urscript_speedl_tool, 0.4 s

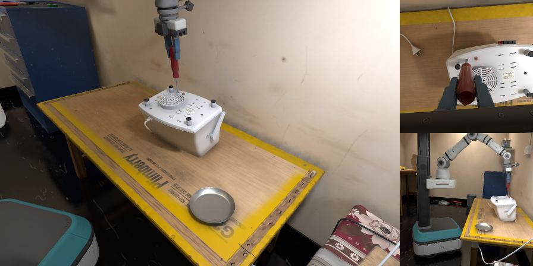R -84 208 862, 10 99 10, 73 0 -68, 25. Base. Camera 528, 2 52 85, 100 -4 0

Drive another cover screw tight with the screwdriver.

speedl(in_tool([0.001, 0.002, -0.010, 0.00, -0.01, -0.30]), a=5)
rq_move(255)
set_base([0.000, 0.000, 0.000])
